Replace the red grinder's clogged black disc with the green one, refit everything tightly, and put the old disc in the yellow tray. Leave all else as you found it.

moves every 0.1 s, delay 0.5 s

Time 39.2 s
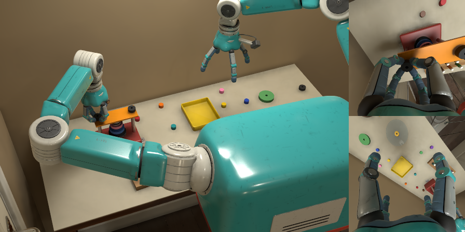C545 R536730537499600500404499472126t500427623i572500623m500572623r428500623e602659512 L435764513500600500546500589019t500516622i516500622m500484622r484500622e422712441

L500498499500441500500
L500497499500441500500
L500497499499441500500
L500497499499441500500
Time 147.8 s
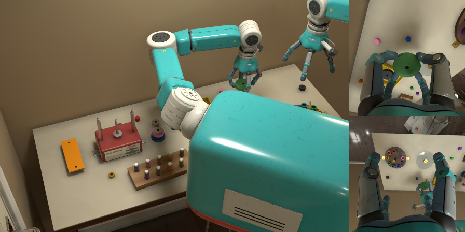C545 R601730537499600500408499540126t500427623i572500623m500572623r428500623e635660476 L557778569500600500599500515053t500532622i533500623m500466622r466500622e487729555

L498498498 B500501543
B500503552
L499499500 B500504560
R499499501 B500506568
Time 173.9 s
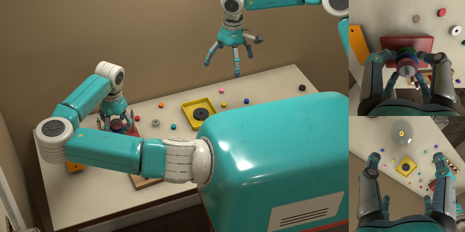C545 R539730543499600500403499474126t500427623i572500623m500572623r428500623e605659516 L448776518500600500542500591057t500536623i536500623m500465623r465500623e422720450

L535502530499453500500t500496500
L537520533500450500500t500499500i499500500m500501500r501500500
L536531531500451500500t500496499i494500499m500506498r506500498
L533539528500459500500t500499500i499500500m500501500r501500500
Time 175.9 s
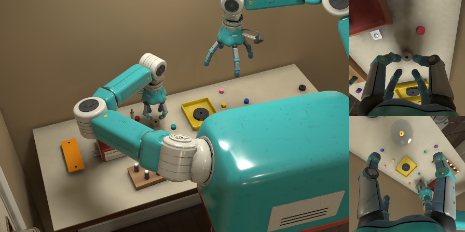C545 R539730543499600500403499474126t500427623i572500623m500572623r428500623e605659516 L478792545500600500422500562036t500525623i525500623m500475623r475500623e439736484

L500519500
L500515500
L500510499t500496500i496500500m500504500r504500500
L501505499t500495500
L501502500t500495500i496500500m500505500r504500500
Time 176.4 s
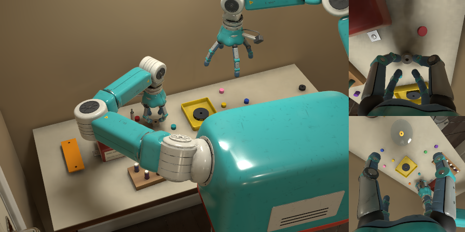C545 R539730543499600500403499474126t500427623i572500623m500572623r428500623e605659516 L478798545500600500422500562036t500525623i525500623m500475623r475500623e440739484

L500500500t500495500i495500500m500505500r505500500
Lt500498499i498500499m500502499r502500499
L500499499t500496498i493500497m500507497r507500497
Lt500493496i489500495m500512494r511500495
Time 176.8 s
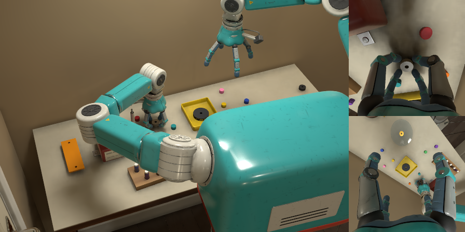C545 R539730543499600500403499474126t500427623i572500623m500572623r428500623e605659516 L478803545500600500422500562031t500522623i523500623m500478623r477500623e440741483

L500498499t500492496i488500495m500513494r512500495
L500494499m500512495
L500489499500499500500
L500481499500497500500
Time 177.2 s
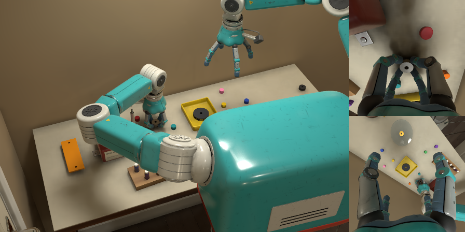C545 R539730543499600500403499474126t500427623i572500623m500572623r428500623e605659516 L478804545500600500422500562025t500519623i520500623m500480623r481500622e440742484

L500471499500494500500
L498457497500488500500
L495445495500481500500
L490439491500473500500e490468495
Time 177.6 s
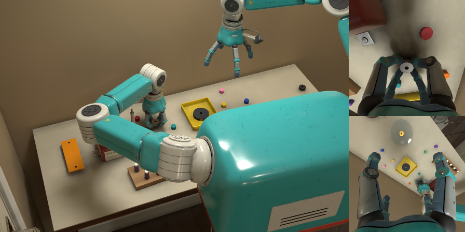C545 R539730543499600500403499474126t500427623i572500623m500572623r428500623e605659516 L478802545500600500421500562023t500518622i518500622m500481622r482500622e440741483

L485439486499466500500
L479444480499458500500
L471450474500453500500
L463465466500454500500
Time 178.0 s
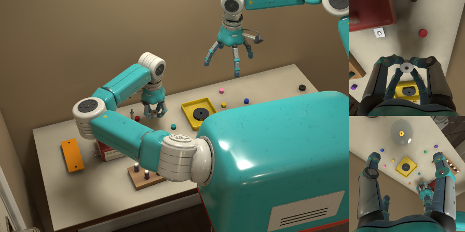C545 R539730543499600500403499474126t500427623i572500623m500572623r428500623e605659516 L477785544500600500412500547023t500518622i518500622m500481622r482500622e438733483

L458481462499458500500
L459500463499465500500
L465515468499473500500
L477521478499482500500
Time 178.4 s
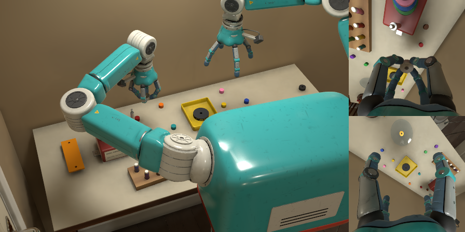C545 R539730543499600500403499474126t500427623i572500623m500572623r428500623e605660516 L468761536500600501401500488023t500518622i518500622m500481622r482500622e431720474

L488519489500489500500
L496514496500494500500
L499509499
L500505500
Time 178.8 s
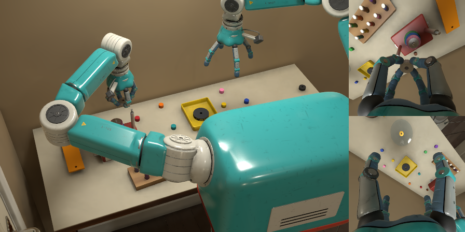C545 R539730543499600500403499474126t500427623i572500623m500572623r428500623e605660516 L451760520500600500420500440023t500518622i518500622m500481622r482500622e423715454

L501503500
hold
hold
L500498499
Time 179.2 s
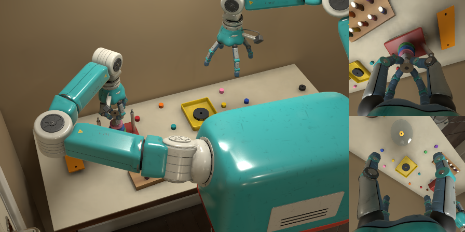C545 R539730543499600500403499474126t500427623i572500623m500572623r428500623e605660516 L448767518500600500428500431023t500518622i518500622m500481622r482500622e422716450

hold
Lt500491496i487500494m500514494r512500494
L500499499500502500500t500487494i481500490m500520490r518500491
L500500499500504500500t500487493i480500489m500520489r519500490
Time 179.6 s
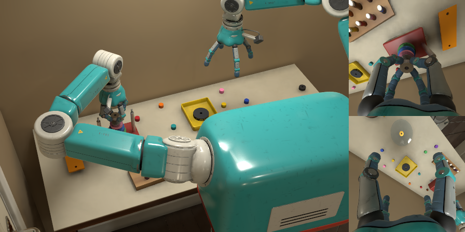C545 R539730543499600500403499474126t500427623i572500623m500572623r428500623e605660516 L448768518500600500427500431023t500518622i518500622m500481622r482500622e422717450

L500502499t500487493
L501504499
L501504499m500520489
L500504499
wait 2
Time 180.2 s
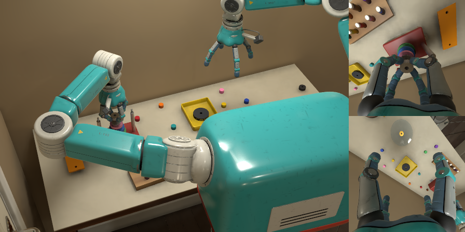C545 R539730543499600500403499474126t500427623i572500623m500572623r428500623e605660516 L448769518500600500425500434022t500517622i518500622m500482622r482500622e422717450

hold
L500499499501524500500
L500499499501548500500
L500499499500556500500
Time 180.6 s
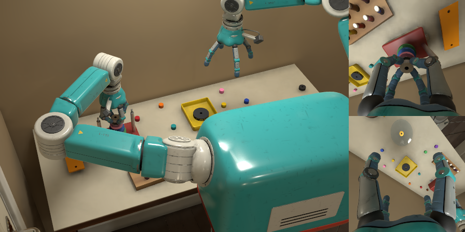C545 R539730543499600500403499474126t500427623i572500623m500572623r428500623e605660516 L448770518500600500425500434022t500517622i518500622m500482622r482500622e422718450

L500499499500557500500
L500499499501558500500
L500499499501558500500e500499499
L500499499501558501500
L500499499501558501500
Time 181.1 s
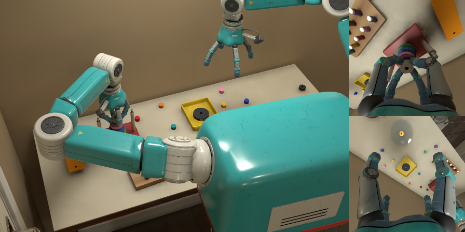C545 R539730543499600500403499474126t500427623i572500623m500572623r428500623e605660516 L448770518500600500404500473022t500517622i518500622m500482622r482500622e422718450

L500499499500557500500
L500499499500558500500
L500499499500558500500
L500499499501558500500
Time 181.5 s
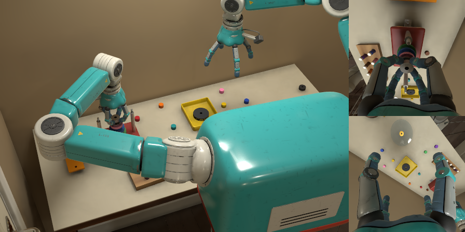C545 R539730543499600500403499474126t500427623i572500623m500572623r428500623e605660516 L448771518500600500417500556022t500517622i518500622m500482622r482500622e422719450

L500499499501557500500
L500499498501558500500e499499499
L500499499500559500500
L500499499500558500500
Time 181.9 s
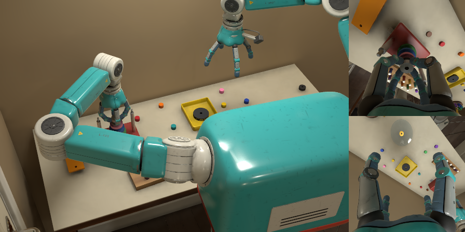C545 R539730543499600500403499474126t500427623i572500623m500572623r428500623e605660516 L448771518500600500488500599022t500517622i518500622m500482622r482500622e422719450

L500499499501558500500
L500499499501558500500
L500499499501558500500
L500499499501557500500e499498499
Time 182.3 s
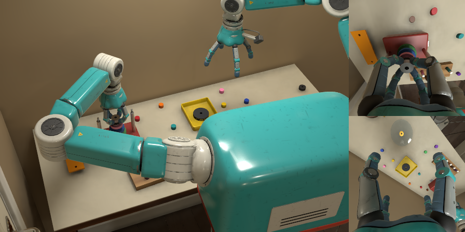C545 R539730543499600500403499474126t500427623i572500623m500572623r428500623e605659516 L448771518500600500568500574022t500518622i518500622m500482622r482500622e422720450

L499499499501558500500
L500499499500558501500
L500499499500557501500
L500499499500558500500t500490495i485501493m500515493r514501493
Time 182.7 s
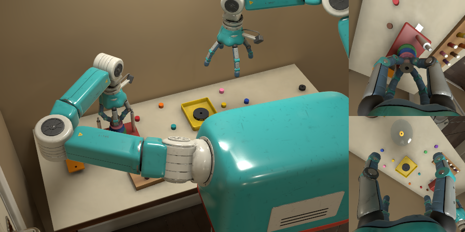C545 R539730543499600500403499474126t500427623i572500623m500572623r428500623e605659516 L448771518500600500600500497022t500517622i518500622m500482622r482500622e422720450

L500499499501558500500t500497499i495500498m500505498r505500498
L500499499501550500500t500501500i501500500m500499500r499500500
L500500499500510500500t500502500i502500500m500498500r498500500
L500500500499467500500t500503500i503500500m500498500r497500500
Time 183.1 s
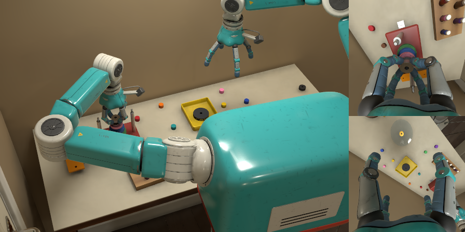C545 R539730543499600500403499474126t500427623i572500623m500572623r428500623e605660516 L448771518500600500554500416022t500517622i518500622m500482622r482500622e422720450

L500499500499446500500
L500498499500442500500e499495499
L500499499500442500500t500501500m500499500
L500498499500442500500t500502500i501500500m500498500r498500500
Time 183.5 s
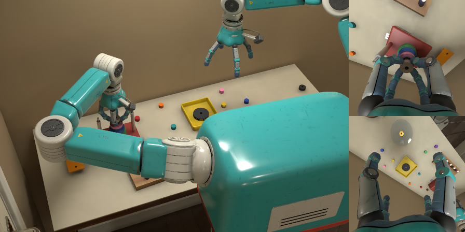C545 R539730543499600500403499474126t500427623i572500623m500572623r428500623e605660516 L448771518500600501495501400025t500519622i520500622m500480622r481500622e422721450

L501499500500442500500t500502501i502500501m500497501r498500501
L500498500500442500500t500502501r498500501
L500498499500441500500r498500501
L500498499500441500500t500501500i501500500
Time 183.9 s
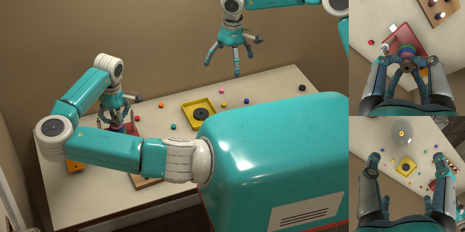C545 R539730543499600500403499474126t500427623i572500623m500572623r428500623e605659516 L448771518500600500566500425029t500521622i522500622m500479622r479500622e422720450

L501499499500442500500i501500500
L501499499500441500500
L500499499500442500500
L500499499500442500500
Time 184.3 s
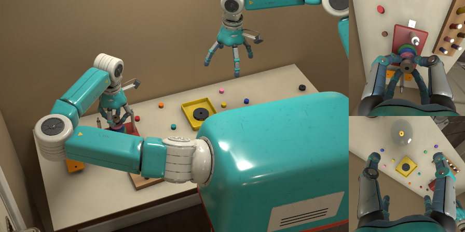C545 R539730543499600500403499474126t500427623i572500623m500572623r428500623e605660516 L448771518500600500600500502034t500524623i523500623m500476623r477500623e422720450

L500499499500442500500
L500498499500441499500
Re501500500 L500498500500441499500e500496500
L501499500499441500500
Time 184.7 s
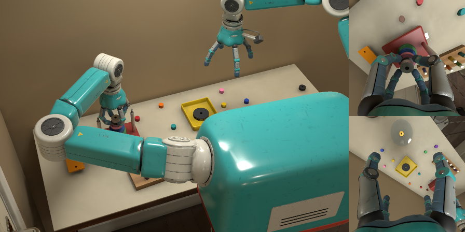C545 R539730543499600500403499474126t500427623i572500623m500572623r428500623e605660516 L448771518500600500563500578035t500524623i524500623m500476623r476500623e422720450

L501499499499442500500
L500499499500442500500
L500498499500442500500
L501498499499442500500
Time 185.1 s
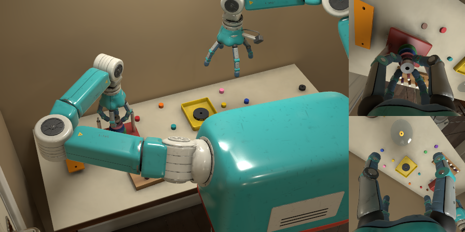C545 R539730543499600500403499474126t500427623i572500623m500572623r428500623e605660516 L448771518500600501481499598035t500524623i524500623m500476623r476500623e422719450

L501499500499442500500
L500499500500441500500t500496500i496500500m500505500r504500500
L500499499500442500500t500495500i495500500r505500500
L500499499500446500500t500495500i495500500m500506500r505500500
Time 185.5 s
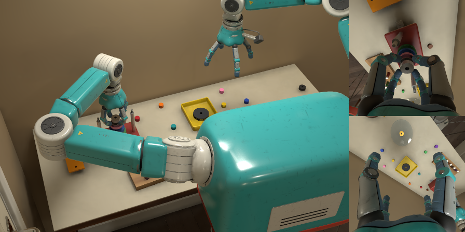C545 R539730543499600500403499474126t500427623i572500623m500572623r428500623e605660516 L448771518500600501413500549035t500524623i524500623m500476623r476500623e422719450

L501499499500465500500t500499500i499500500m500502500r501500500
Lt500496498i494500497m500508497r507500497
Lt500491495i486500493m500515492r514500493
Lt500490495i485500492m500516491r516500492
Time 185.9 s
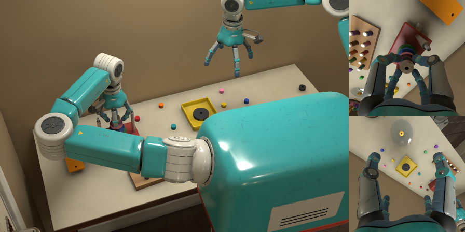C545 R539730543499600500403499474126t500427623i572500623m500572623r428500623e605660516 L448771518500600500406500465031t500522623i523500623m500478623r477500623e422719450

L500498499500504500500m500516492
L500497499500524500500t500491496
L500497499500546500500e500497499
L500498499500556500500i487500494
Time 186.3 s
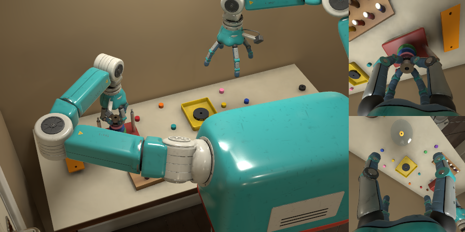C545 R539730543499600500403499474126t500427623i572500623m500572623r428500623e605660516 L448771518500600500428500430024t500519623i519500622m500481623r481500623e422719450

L500497499501557500500
L500497499501558500500
L500498499501559500500
L500498499500559500500i486500494m500516492r515500493
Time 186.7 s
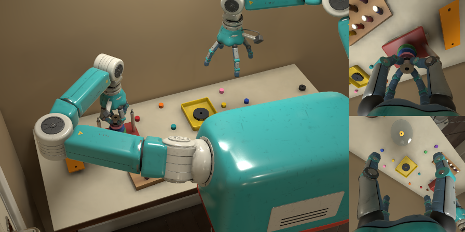C545 R539730543499600500403499474126t500427623i572500623m500572623r428500623e605660516 L448771518500600500413500450022t500518622i518500622m500482622r482500622e422718450

L500498499500558500500t500490495i486500493r516500492
L500498499501558500500i485500493m500517491
L500497499501558500500
L500497499501558500500t500489495i484500492r517500491
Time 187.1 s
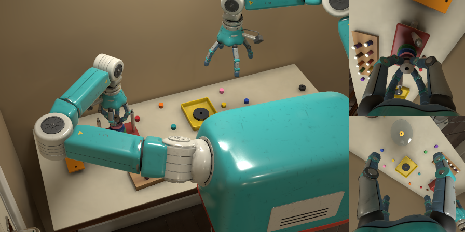C545 R539730543499600500403499474126t500427623i572500623m500572623r428500623e605660516 L448771518500600500405500533022t500518622i518500622m500482622r482500622e422719450

L500498499501559500500t500488494i483500491m500519490r518500490
L500498499501559500500e500498501
L500497499501558500500
L500497499501558500500
